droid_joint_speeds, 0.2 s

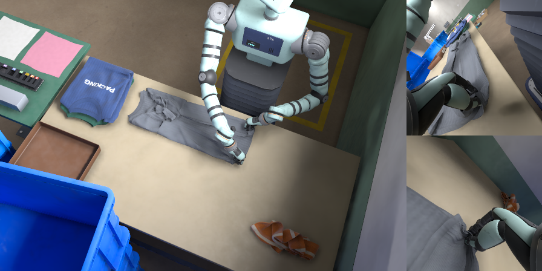R joints 59 3 -48 43 82 -58 -24, 527 88 816, 0 0 -100, 31 95 0, 0, tips 12 28 104, 18 40 105, 3 40 105. L joints 8 25 -30 116 69 -87 -7, 324 84 815, 0 0 -100, -31 95 0, 0, tips 13 -34 105, 17 -48 105, 2 -45 105. Torso joints 304. Base. Camera 1418 168 2671, -45 -14 -88, -38 93 5

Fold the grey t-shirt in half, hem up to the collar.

[0.00, 0.00, 0.00, 0.00, 0.00, 0.00, 0.00, 1.00, 0.000, 0.000, 0.000, 0.000, 0.000, 0.000, 0.000, 0.000, 0.000, 0.00, 0.00, 0.00, 0.00, 0.00, 0.00, 0.00, 1.00, 0.000, 0.000, 0.000, 0.000, 0.000, 0.000, 0.000, 0.000, 0.000, 0.000, 0.000, 0.000, 0.00]
